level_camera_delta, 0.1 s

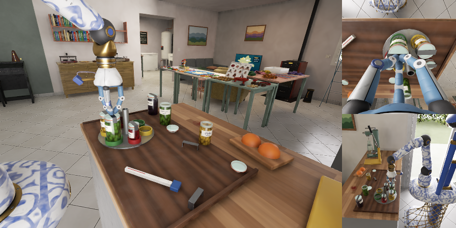R -205 222 565, 0 100 0, -9 0 100, 0, tips 0 -7 148, 7 4 148, -7 4 148. Base. Camera 366, 1 38 93, 100 -3 0

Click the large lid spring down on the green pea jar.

R500506500t500505497i493496496m507496496 B500500500
